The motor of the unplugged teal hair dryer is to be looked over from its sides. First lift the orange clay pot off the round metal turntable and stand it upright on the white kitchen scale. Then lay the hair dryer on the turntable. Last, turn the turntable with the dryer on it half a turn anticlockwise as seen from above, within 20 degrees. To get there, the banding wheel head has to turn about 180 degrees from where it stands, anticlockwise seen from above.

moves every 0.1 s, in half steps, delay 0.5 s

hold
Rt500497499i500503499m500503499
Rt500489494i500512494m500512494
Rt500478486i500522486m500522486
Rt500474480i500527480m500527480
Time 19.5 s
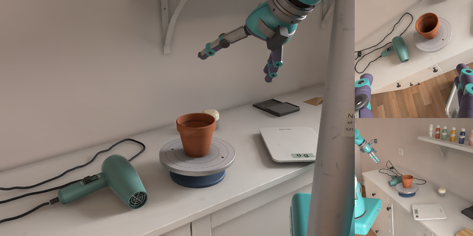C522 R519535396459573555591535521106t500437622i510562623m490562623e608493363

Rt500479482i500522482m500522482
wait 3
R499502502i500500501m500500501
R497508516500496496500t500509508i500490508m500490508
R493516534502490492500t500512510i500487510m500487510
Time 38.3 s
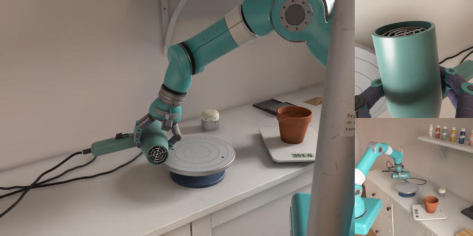C522 R479593439462592511408462496054t500464622i510530623m490534623e548513396

R540498510501550498500
R533498509501550498500
R530498507500548500500
R526498506502548501500
R520498505502550501500
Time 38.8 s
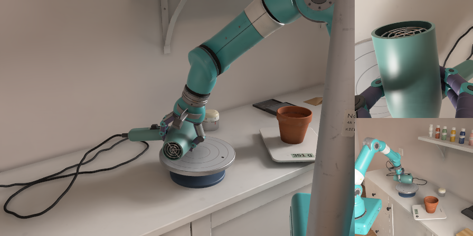C522 R493593443470592526415462537054t500465622i510530623m490534623e554507393

R514498504500550500500
R512498503500550500500
R507500503501548498500
R502502501501548498500
R497502501502550501500
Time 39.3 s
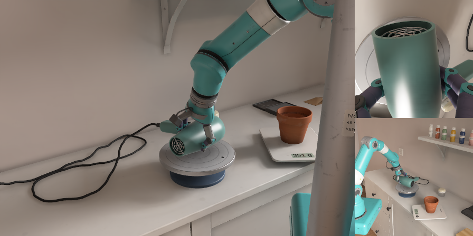C522 R501593445484592536439462570053t500465622i510530623m490534623e554506391

R496502500502548501500
R491502500501548498500
R488502501501548498500
R488502501502548501500
R488502501502548501500
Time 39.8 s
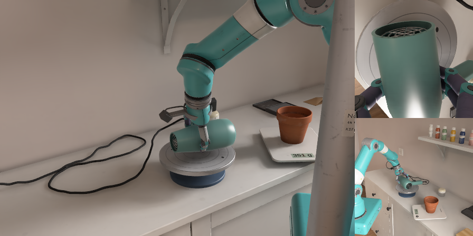C522 R503594446502592539476463590053t500465622i510530623m490534623e549509392

R488502503501548498500
R489502506501548498500
R490504507500546500500
R492502507500544500500
R491502505501540498500
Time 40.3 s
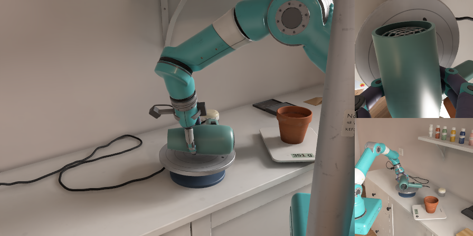C522 R500595446519592534518463591053t500465622i510530623m490534623e541518394

R494506504501530498500
R496508503500518500500
R501512503
R502514501501502498500
R501508498
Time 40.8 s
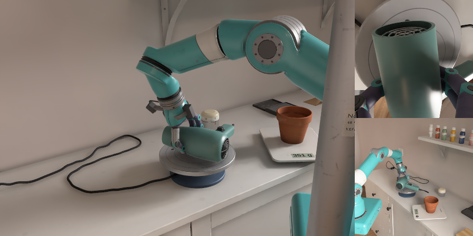C522 R498596448531592523553463576053t500465622i510530623m490534623e534531400

hold
hold
hold
R500504500t500540485i500468489m500464488
R500508500t500535490i500473492m500469491
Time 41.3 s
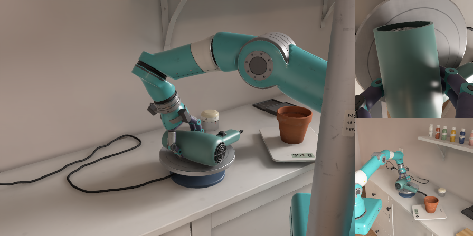C522 R497599448533592520559463571053t500465622i510531623m490534623e533535401

R500510500t500528494i500478495m500474494
R503510499t500521497i500483497m500479496
R503512499t500514499i500488498m500485497
R500512500t500510500i500491499m500487498
Rt500508500i500492499m500489498
R500510500t500505500i500494499m500492499
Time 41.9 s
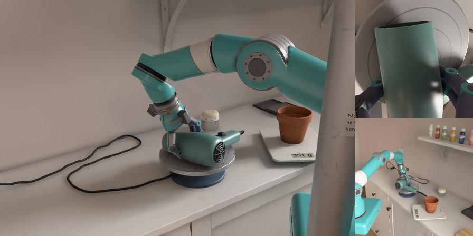C522 R497600448533592520559463572054t500465622i510531623m490534623e532536401

Rt500501500i500498500m500497500
Rt500499500i500499500m500500501
Rt500497500i500501500m500501500
R502508501t500495500i500502500m500502500
Rt500493501i500503500m500503500
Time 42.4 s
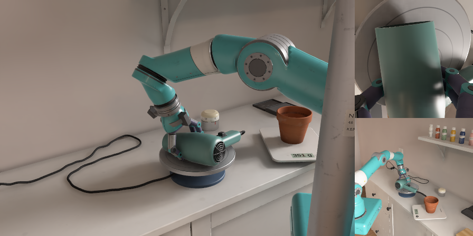C522 R497601448533592520559463572054t500466622i510532623m490536623e532536401

Rt500484501i500514500m500511500
Rt500478500i500516500m500513500
Rt500475500i500513500m500509500
Rt500473498i500506500
Rt500473497
Rt500474496
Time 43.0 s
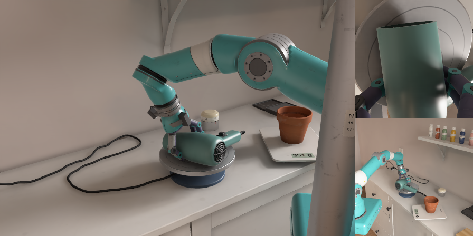C522 R497601448533592520560463571060t500465621i510538623m490541623e533536401

Rt500474495
Rt500474494
Rt500473494
Rt500473493
R495514496t500474493
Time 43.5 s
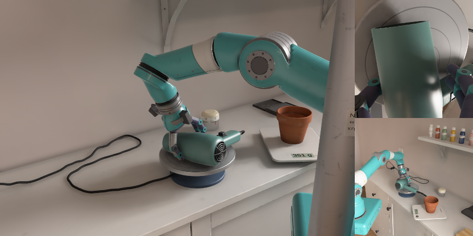C522 R498600448532593520560464571077t500459623i510550623m490550623e533535402

R497512496
Rt500478494
R498512499
Rt500484496
R497510496t500488497
R499510497t500490498
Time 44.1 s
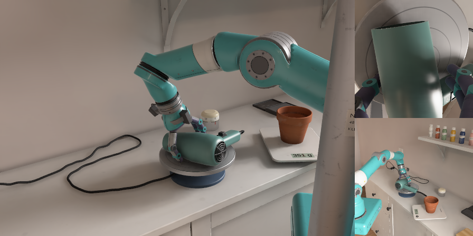C522 R497600448532593520560464572085t500450621i510550623m490550623e533535401

Rt500492499
R498510499t500493500
Rt500495500
Rt500496500
R498512499502498496500t500497500
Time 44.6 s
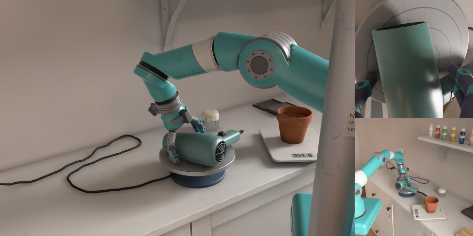C522 R497600448532593519560464572093t500443620i510550623m490550623e533535401

R501510498502492496500t500497500
R504508497504484495500t500498500
R506508496504476495500t500499500
R507508494502468496500t500500501
R509510495501460498500t500501501
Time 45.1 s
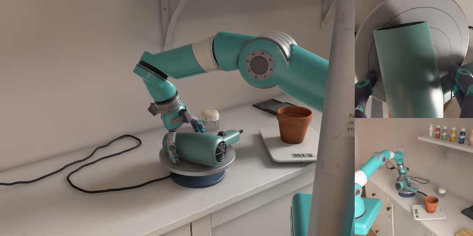C522 R497599448532593519560465572092t500444621i510550623m490550623e533535401

R511510496501454498500t500502501
R513510495501452498500t500503501
R512510497499452497500t500504500
R513510500499450497500t500505500
R513510501499450497500t500505500
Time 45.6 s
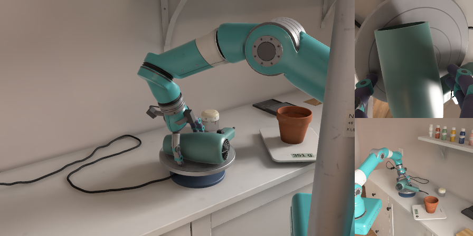C522 R498599447526593526540465584092t500444622i510550623m490550623e536526398

R513508501499450497500t500506501
R513508506499450497500t500506502
R513508506499450497500t500506502
R512508508499452497500t500507502
R511508510499452497500
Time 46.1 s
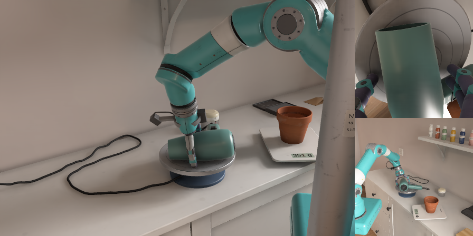C522 R501600446513594532500467595090t500445621i510550623m490550623e543517395

R509510509497450496500t500507501
R509510509500450496500t500508501
R508508511500450496500
R506508511499450497500
R505508513499452497500t500506501
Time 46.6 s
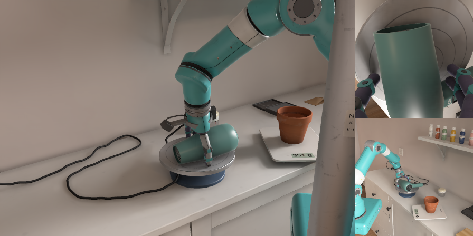C522 R505600446501595532458471586089t500447622i510550623m490550623e548512395

R506508511500452496500
R505508513500450496500
R503508512502450496500
R503508512502452496500
R501508512502452496500
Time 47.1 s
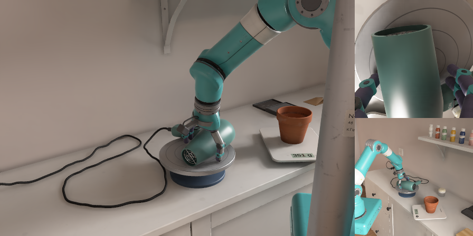C522 R507601448492596527423477560086t500450622i510550623m490550623e552510397

R500508513502450496500t500504502
R499508513502450496500
R498508510501452498500
R498508510501452498500
R497508512501450498500
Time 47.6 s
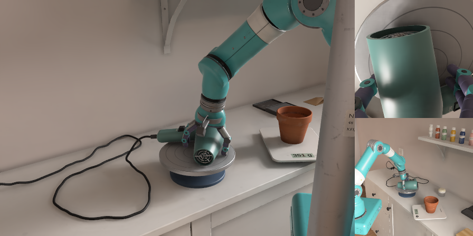C522 R508602451487597522404482520086t500450622i510550623m490550623e554511400

R497508512503450499500
R498508510502450501500t500505500
R496508509500450500500
R494508508500452500500t500504500
R494506508501454503500
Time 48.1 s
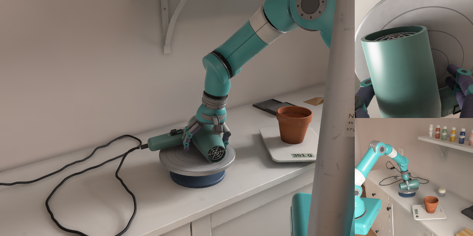C522 R508602453483597516404487476087t500449623i510550623m490550623e555512403

R494506508499456502500
R495506506499462502500
R494506504499470502500
R496506503499476502500
R496506503497482501500
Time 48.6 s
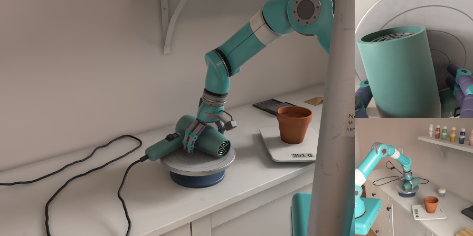C522 R507603456479597510423490437087t500449622i510550623m490550623e555515406

hold
hold
hold
hold
R498486499t500495501i500507500m500508500
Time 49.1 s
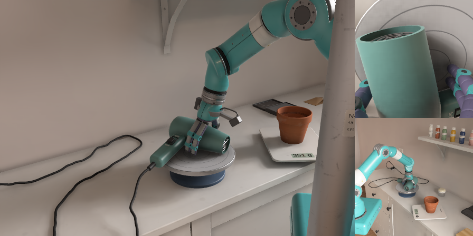C522 R506603457478597505442491419087t500449622i510550623m490550623e555517409

R498464499t500490501i500512500m500512500
R500436500t500487500
R506416496500502500500t500496499i500501500m500501500
R517414482504510497500t500493497i500505498m500505498
R530422468504518495500t500486492i500513493m500513493
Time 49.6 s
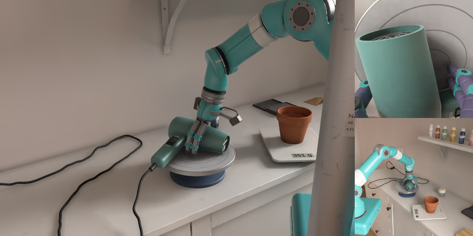C522 R506602457478597504443490418087t500450623i510551624m490551623e555517409

R540432457505524494500t500484492i500516492m500516492
R543440456506526492500
R533456462507522494500
R523472473504516495500
R513486486i500501499
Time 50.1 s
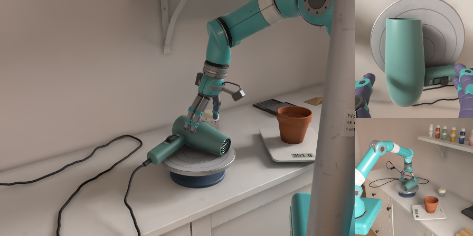C522 R509582454479598507438493422106t500436621i510564622m490564622e560507400

hold
R500500500500500500500
hold
hold
hold
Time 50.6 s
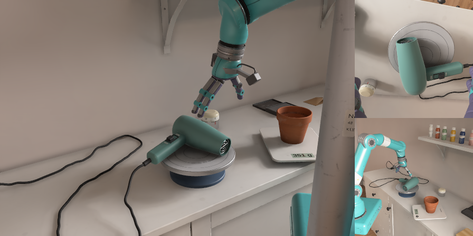C522 R517572445485598515425499434106t500424614i510575616m490575615e567499389

hold
hold
hold
hold
hold
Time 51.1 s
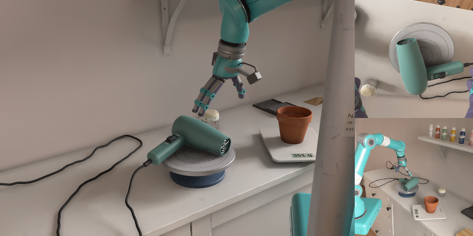C522 R517572445485598515425499434106t500424614i510575615m490575615e567499389

hold
hold
hold
hold
hold
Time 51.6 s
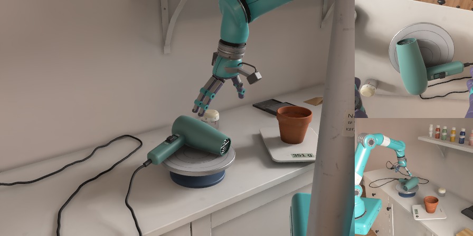C522 R517572445485598515425499434106t500424614i510575615m490575615e567499389

done
